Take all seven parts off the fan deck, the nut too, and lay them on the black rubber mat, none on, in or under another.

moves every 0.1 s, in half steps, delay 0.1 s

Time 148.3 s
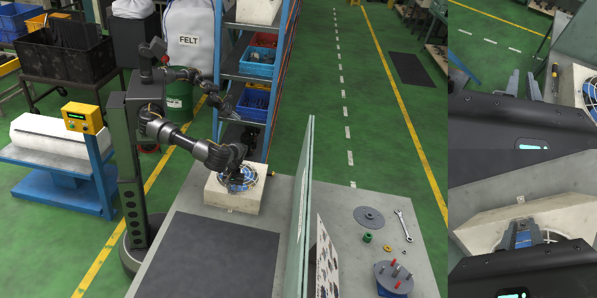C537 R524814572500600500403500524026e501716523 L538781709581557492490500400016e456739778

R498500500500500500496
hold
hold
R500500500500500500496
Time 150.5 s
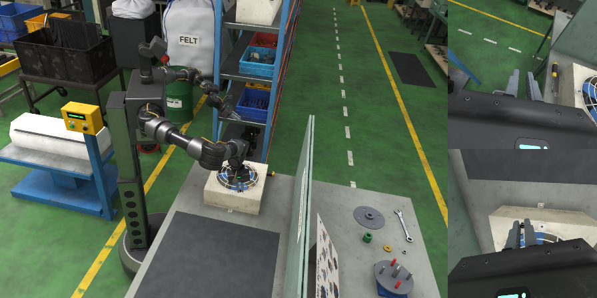C537 R540801555523597498404523481010e493708511 L538781709581558492490500400016e456739778

R583498411480438463500
R583498413476440463500
R581506415470440462500
R578520417465438460500
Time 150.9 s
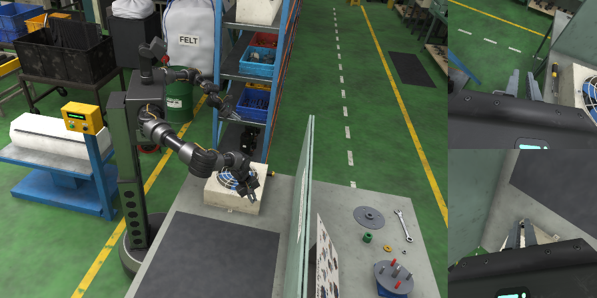C537 R556802538547588498429537440010e483710502 L538781709581557492490500400016e457739778

R571544426457438459500e474538481
R560566439453442458500e487556494
R548586451452448460500e495578507
R537596462452452462500e498600518
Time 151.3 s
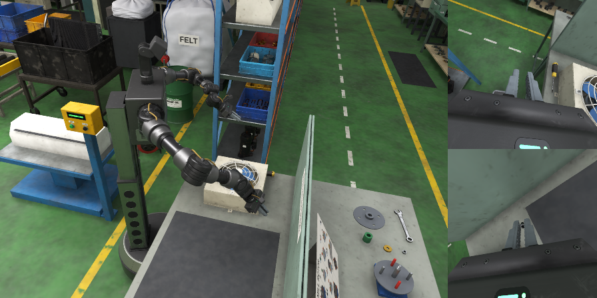C537 R568811526567574497465529411010e480721501 L538781709581558492490500400016e456739778

R532598470454456462500e506608535
R525598475458460465500e506616547
R516592486471472476500e502610551
R505580495486486486500
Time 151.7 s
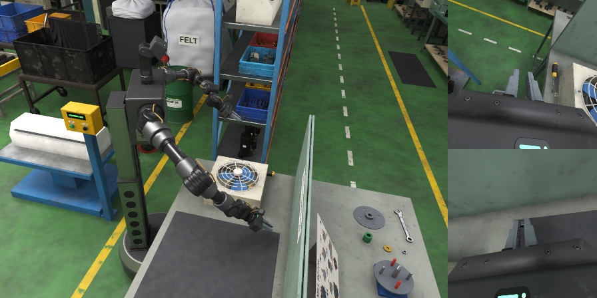C537 R574830520583556499496504400010e482742509 L538781709581558492490500400016e456739778

R500558500
R496542504
R498520504500500500500
hold
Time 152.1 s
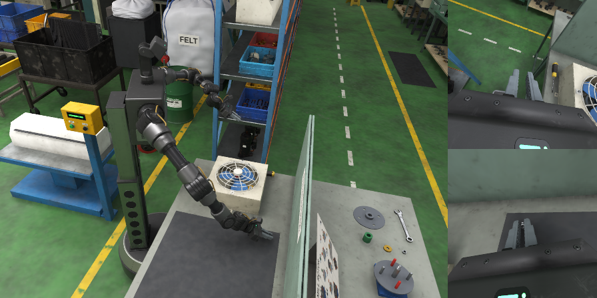C537 R574841519585553500500500400010e482751514 L538781709581558492490500400016e456739778

hold
R500500500500500500516
R500500500
hold
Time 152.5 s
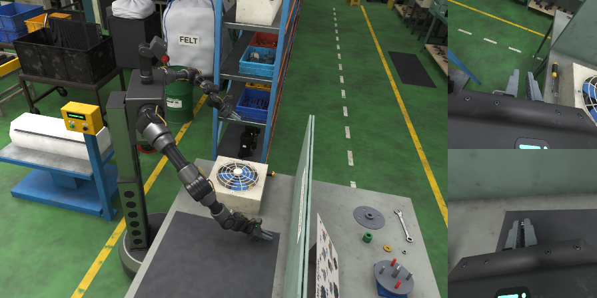C537 R574841519585553500500500400018e482751514 L538781709581558492490500400016e456739778

hold
hold
hold
R494478499
R489452505498498502500
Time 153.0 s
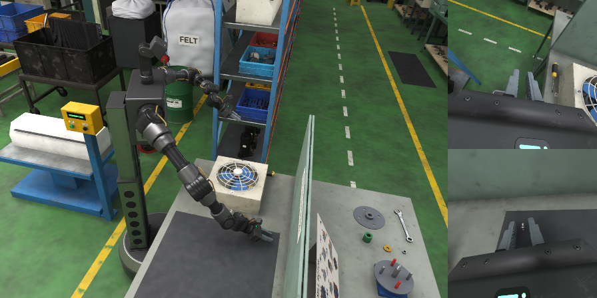C537 R574840519585553500500500400026e481750513 L538781709581558492490500400016e456739778

R484426518493494507500
R481410538486488512500
R479404554482484518500
R482404566477480523500
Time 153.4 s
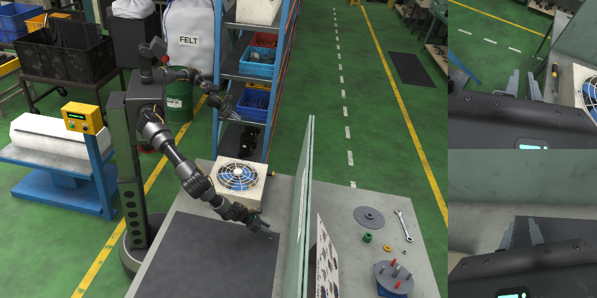C537 R570821527579561501509490401026e480733503 L538781709581557492490500400016e456739778

R483408573477478525500e512408485
R483410577477476525500
R478422584477476527500
R475434596475474527500
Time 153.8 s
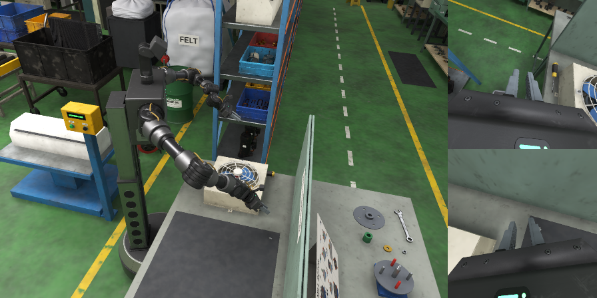C537 R567806541569572502525479405026e483717502 L538781709581557492490500400016e456739778

R473452606477472527500
R473470612479472528500e570454573
R472486618481472528500e576458590
R472498619481472526500e575466601
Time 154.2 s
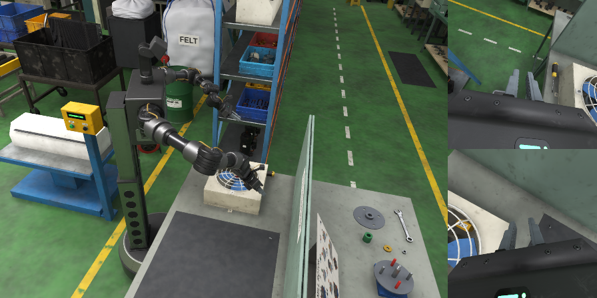C537 R560799565553585503550472418026e495708514 L538781709581557492490500400016e456739778

R470504619481472526500
R470506617483474524500
R470504619485472524500
R468506619485472524500
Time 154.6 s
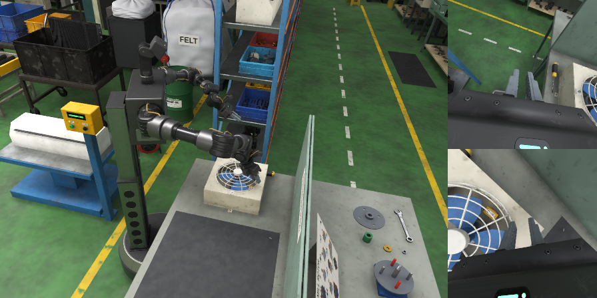C537 R555800586539592502567473430026e508704536 L538781709581558492490500400016e456739778

R470504617489470525500
R470504619491470523500e530492616
R470504617493470523500
R468504619493468523500
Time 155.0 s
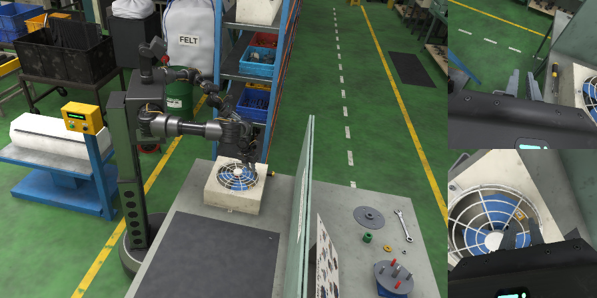C537 R549801613521598502585482450026e515703559 L538781709581558492490500400016e456739778

R468504617495468526500
R468504617495470524500
R470508613495470524500
R474518604496472520500
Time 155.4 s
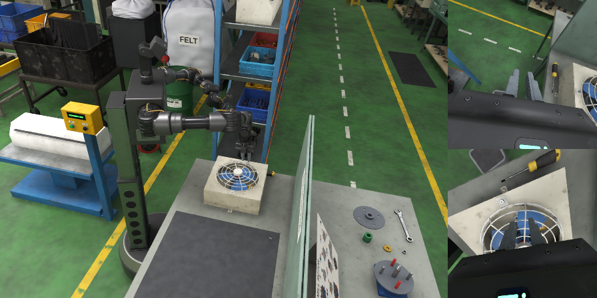C537 R543802633506600501595495468026e516705583 L538781709581558492490500400016e456739778

R482538566496482514500
R491554529
R500552502
R502540496
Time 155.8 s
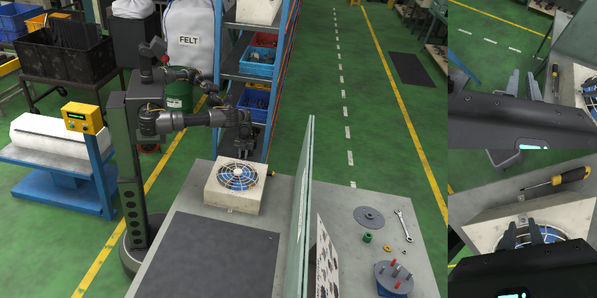C537 R541811643500600500597500476026e514712596 L538781709581558492490500400016e456739778

R502522496
hold
hold
hold
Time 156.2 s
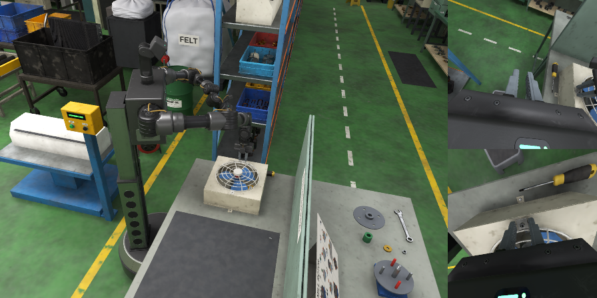C537 R541814642500600500597500475026e514714596 L538781709581558492490500400016e456739778

hold
R500500498500498500496
hold
R498500500500500500500
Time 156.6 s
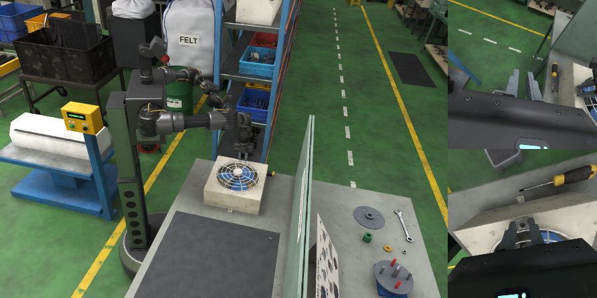C537 R541814642500600500597500476022e514714596 L538781709581558492490500400016e456739778

R500500500500502500496
R500500500
R500500500500500500496
hold
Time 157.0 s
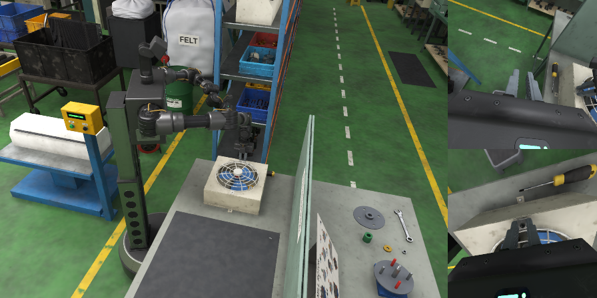C537 R541814642500600500597500475013e514714596 L538781709581558492490500400016e456739778

R500500500500500500497
hold
R498500500500500500497
hold
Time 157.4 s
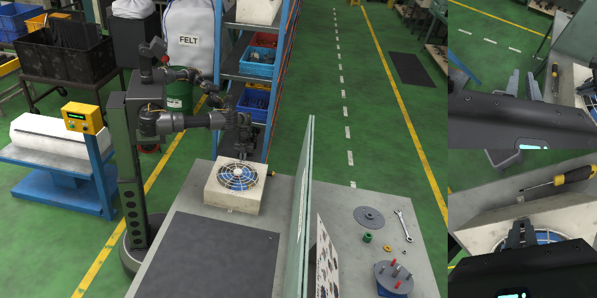C537 R541814642500600500597500476010e513714596 L538781709581558492490500400016e456739778

hold
hold
hold
R500472498
R501446492502500498500
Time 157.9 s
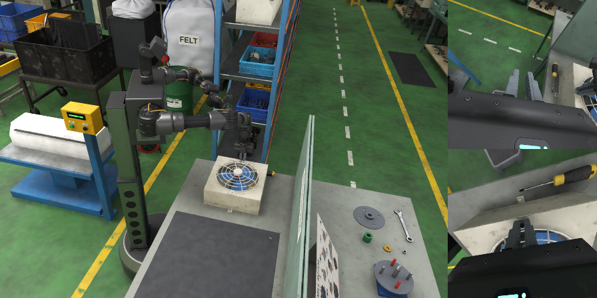C537 R541813642500600500597500476010e514713596 L538781709581558492490500400016e456739778

R506432464505506493500
R510444431508514487500
R516466401510522483500
R519488388512524481500e503480359
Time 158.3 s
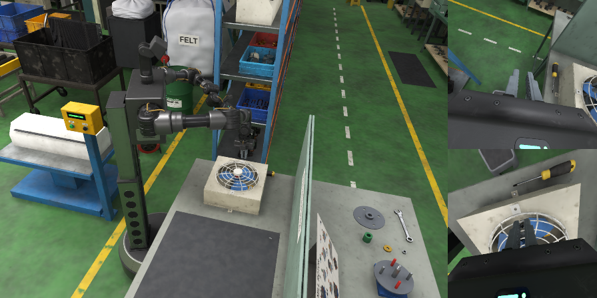C537 R543802631509600504594493468010e516705578 L538781709581557492490500400016e456739778

R520498382515524480500
R520498386515524480500
R518498385515524480500
R518500385515524480500
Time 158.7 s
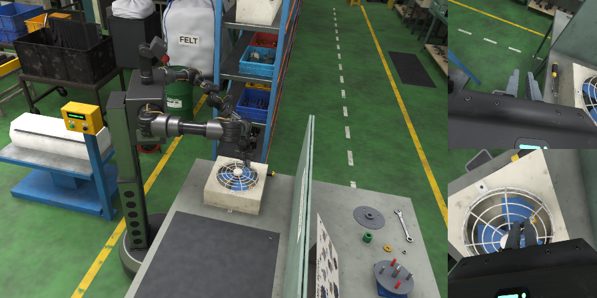C537 R547801608524596511586484451010e513704549 L538781709581558492490500400016e457739778

R518498383516524480500
R520498384518522480500
R520498384518522480500e432516373
R520500384518522482500e425518382
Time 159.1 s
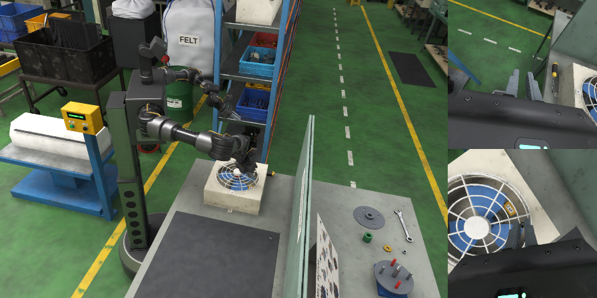C537 R551801584540590517574480436010e501707523 L538781709581558492490500400016e456739778

R518502385520522482500e416522389
R517510387522522481500e409532399
R519522389525522479500e410540413
R519534393525522479500e417546432
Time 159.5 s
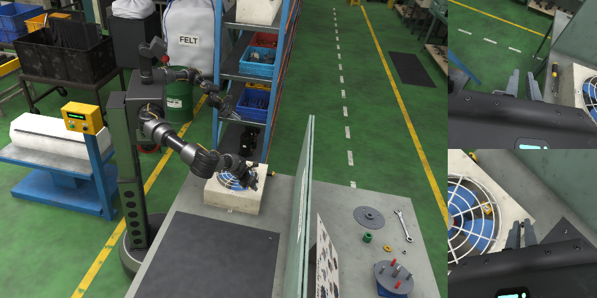C537 R554803562554581523560482422010e484713503 L538781709581557492490500400016e456739778

R518552397524520481500e429550449
R517562407526520481500e449552470
R516572417526518481500e469558488
R513580423526518481500
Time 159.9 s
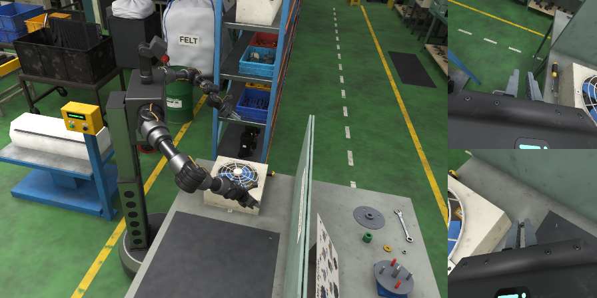C537 R558815542567569527546489412010e474723496 L538781709581558492490500400016e456739778

R513586427526516481500
R512588433524514483500
R505586454518510488500
R503580478511506493500
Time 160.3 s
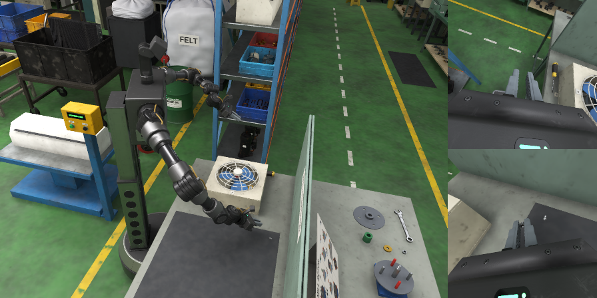C537 R560832528577557530537499407010e472740500 L538781709581558492490500400016e456739778

R500566498
R502546504
R501522506
R500508504
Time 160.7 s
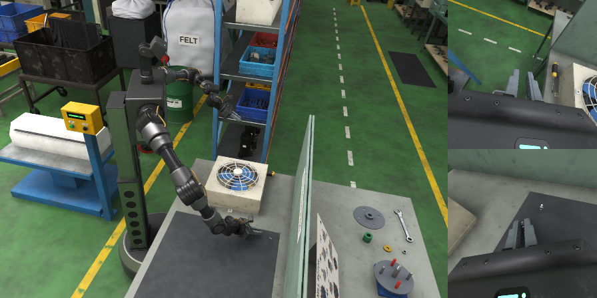C537 R560841528578555530536500407010e473749506 L538781709581558492490500400016e456739778

hold
hold
R500500500500500500516
hold
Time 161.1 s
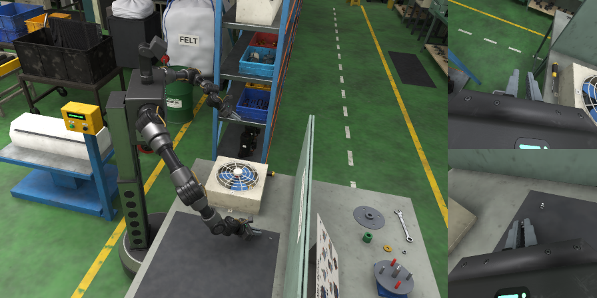C537 R560841528578555530536500407010e473749506 L538781709581558492490500400016e456739778

hold
hold
hold
hold
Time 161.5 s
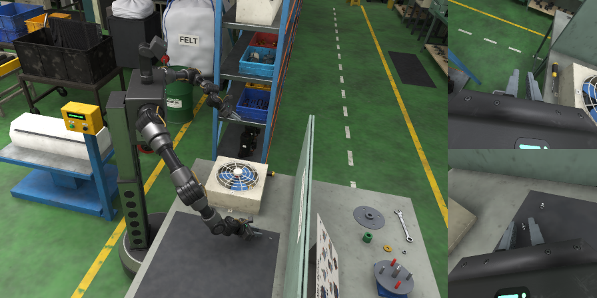C537 R560841528578555530536500407026e473750506 L538781709581558492490500400016e456739778

hold
hold
R496482500
R492460497
R493432495500502500500
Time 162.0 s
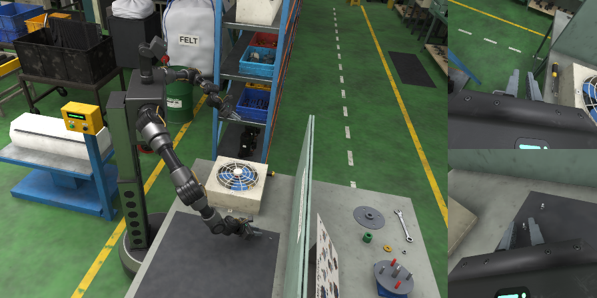C537 R560838527578555530536500407026e472746503 L538781709581558492490500400016e456739778

R492416497500504500500
R498400498500506500500e481418455
R502396502500508502500e477420459
R499396506500508502500e470426462
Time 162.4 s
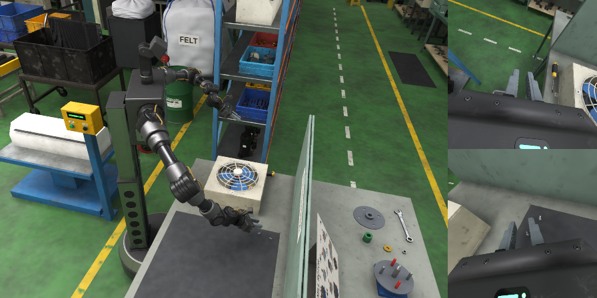C537 R559817527579556526531500405026e468731494 L538781709581557492490500400016e456739778

R491396511500508502500e460436463
R478400516500508502500
R469402523500510502500
R457410527500510502500
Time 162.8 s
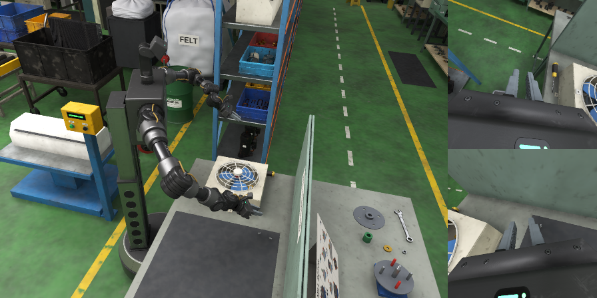C537 R554797531580557520525500403026e459720487 L538781709581557492490500400016e456739778

R452418531500508502500
R456434529500506502500
R467450522500504500500
R482472512
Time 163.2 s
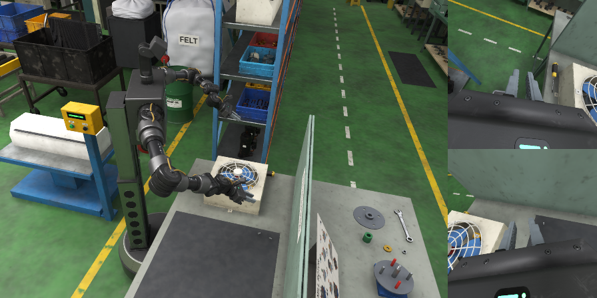C537 R546785536580557517521500402026e450715484 L538781709581557492490500400016e456739778

hold
R500500500
hold
hold
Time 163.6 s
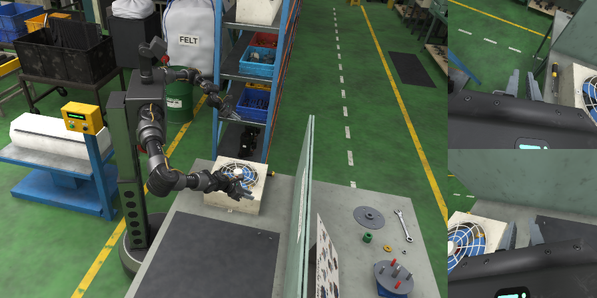C537 R546784536580557517521500402026e449714483 L538781709581558492490500400016e456739778

R500500500500502500500 B497500496
B487500484
B474501468
R489496495 L493494495 B460502451
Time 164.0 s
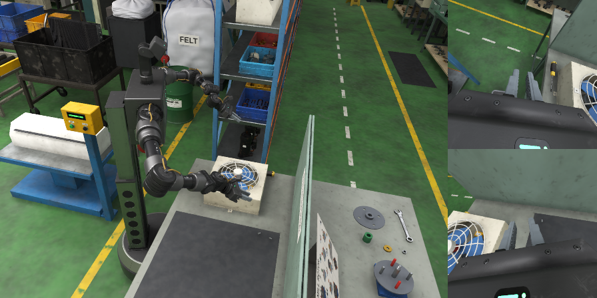C537 R534785527581558511514500401026e438714481 L536782700580558487484499401016e457739775

L487490492 B450503439
R485494494 B444503432
L494496499 B442504430
B443503432
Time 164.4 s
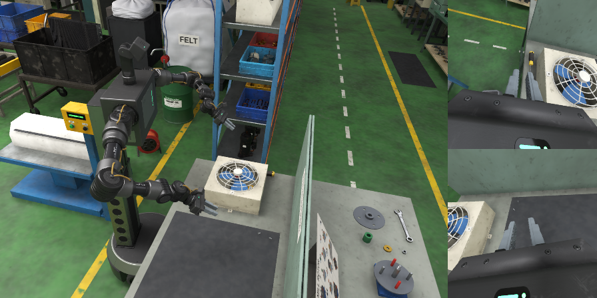C537 R490784503582557497497500400026e385714475 L523780673577557473467500405016e461739760

R505500505 B448503438
B458502450
R504500500 B470501463
B484501481
